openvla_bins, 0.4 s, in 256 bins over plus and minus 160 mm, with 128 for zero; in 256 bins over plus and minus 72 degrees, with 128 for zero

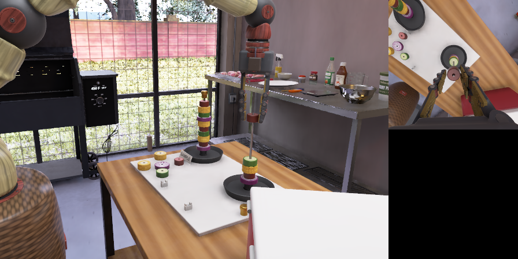R 170 -46 948, -2 96 29, 96 10 -28, 39. Camera 487, 1 -96 -29

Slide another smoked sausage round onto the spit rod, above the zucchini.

129 114 123 128 128 128 45
